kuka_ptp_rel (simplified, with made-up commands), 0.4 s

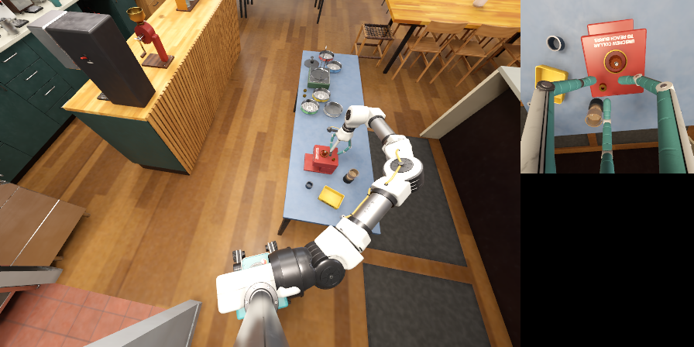R joints -52 122 25 59 -56 74 -136, 564 -580 198, 0 0 -100, 52 -85 0, 45, tips 0 -29 200, 25 15 200, -25 14 199. Torso joints 380. Base. Camera 57 -26 1086, 46 -9 -88, -21 -98 -1

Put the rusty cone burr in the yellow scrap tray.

PTP_REL {A1 -4.17, A2 2.75, A3 1.01, A4 -2.30, A5 2.51, A6 -1.65, A7 0.17}
GRIP(45.7)
